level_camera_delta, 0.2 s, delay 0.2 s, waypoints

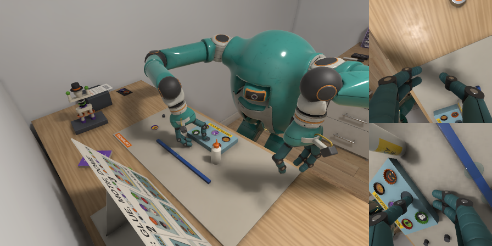R 1 530 615, 27 96 4, -95 27 -12, 41, tips 0 -47 145, 12 11 147, -12 11 147. L 260 440 390, 0 100 0, -97 0 -25, 34, tips 0 26 146, 12 -25 147, -12 -25 147. Base. Camera 557, -3 59 81, 100 5 0

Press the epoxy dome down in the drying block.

R503500500500500500501t500500501i500500500m500500500 L501500500500500500501t500500500i500500500m500501500 B500500500
